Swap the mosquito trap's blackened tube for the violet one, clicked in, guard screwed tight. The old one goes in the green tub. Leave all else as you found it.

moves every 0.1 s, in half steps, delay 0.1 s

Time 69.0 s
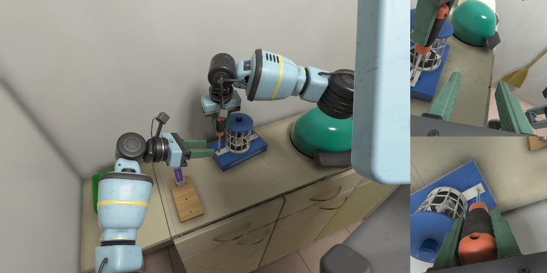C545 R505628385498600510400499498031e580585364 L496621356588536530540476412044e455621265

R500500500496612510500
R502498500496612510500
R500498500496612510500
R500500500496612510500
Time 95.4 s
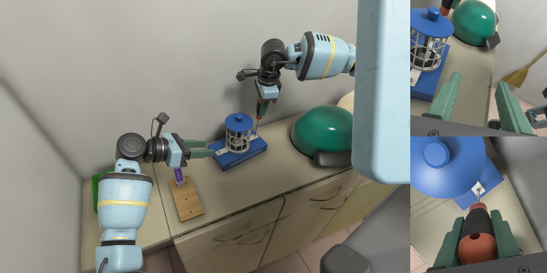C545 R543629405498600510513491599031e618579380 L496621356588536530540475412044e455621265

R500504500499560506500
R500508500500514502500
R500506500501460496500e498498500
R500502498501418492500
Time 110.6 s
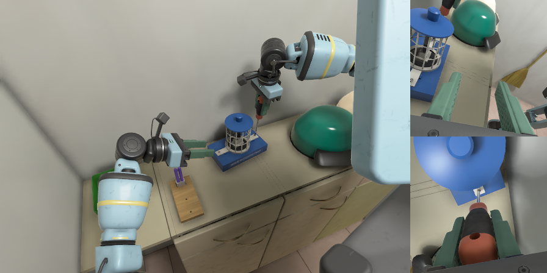C545 R542629405499600510474490596031e618579380 L496621356588536530540475412044e455621265

R500498498496602510500
R500502500496596510500
R500504500499560506500
R500508500500514500500
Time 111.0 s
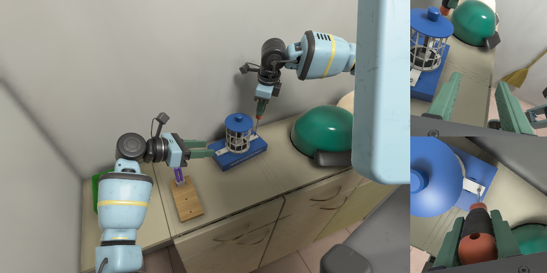C545 R542629405498599510545492589031e618578379 L496621356588536530540475412044e455621265

R502506500501460496500e500498500
R500504500501418492500
R500502500502400490500
R500502500502398490500
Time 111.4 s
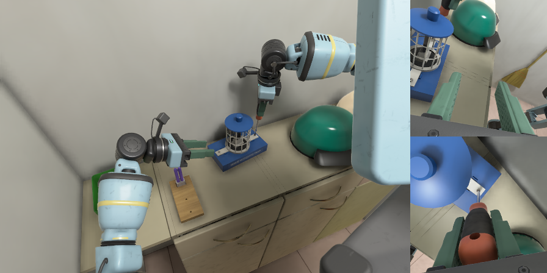C545 R542629406499599510498490599031e618578380 L496621356588536530540475412044e455621265

R500502500502396490500
R500502498504396490500
R500502498504398490500
R500502500502398490500e498502500
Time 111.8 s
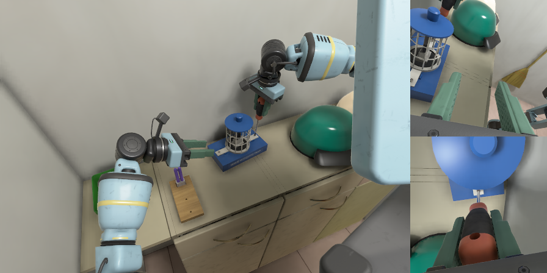C545 R542629405498599511428491569031e618580380 L496621356588536530540476412044e455621265

R500502500502396490500
R498502498502396490500
R498502498502398490500
R498502498502398490500
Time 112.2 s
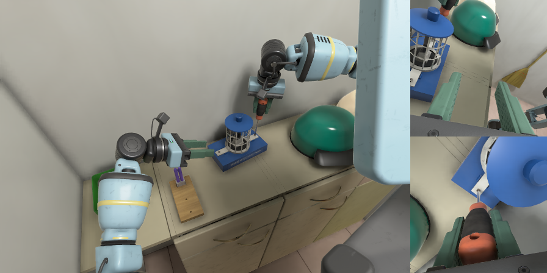C545 R542629405499599511400498508031e618580380 L496622356588536530540475412044e455621265

R500502498502396490500
R500502498502398490500e502500500
R500502500502398490500
R498502500502404490500
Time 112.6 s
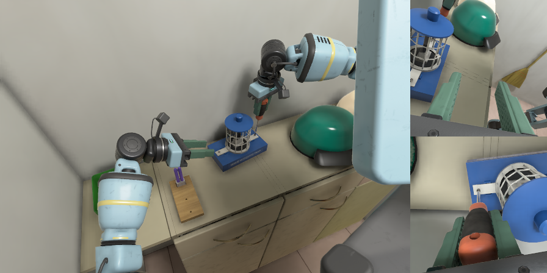C545 R542629405499599511431507428031e618581380 L496622356588536530540475412044e455621265

R498502500499440494500
hold
hold
hold
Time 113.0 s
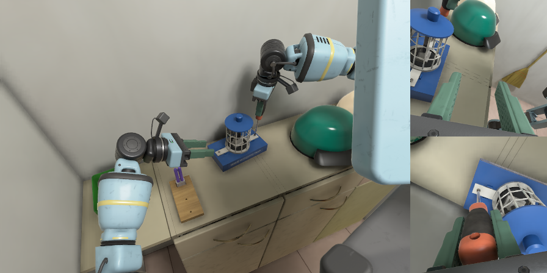C545 R542629405499599510452508413031e617582380 L496621356588536530540476412044e455621265

R500498498500506502500
R502494500500516502500
R502492500497546506500
R500494500497576508500
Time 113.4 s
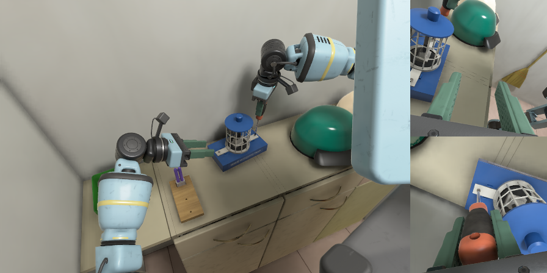C545 R542629405498599510438507422031e618581380 L496621356588536530540475412044e455621265

R500496500497592508500
R500498502496600510500e498490498
R500498502498602510500
R500498500498602510500
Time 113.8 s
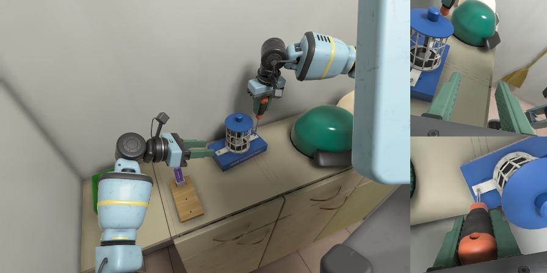C545 R542628406499599510401500484031e618580380 L496621356588536530540476412044e455621265

R500502498496602510500
R500500500496596510500
R500504500497560506500
R500508500500514502500
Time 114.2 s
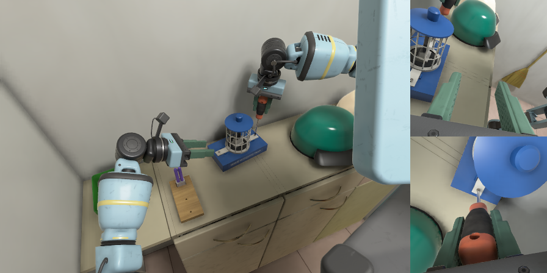C545 R542628405498599510410494544031e618580380 L496621356588536530540475412044e455621265

R500508500501460496500
R498504498503418492500e498496500
R498502498504400490500
R498502498502396490500
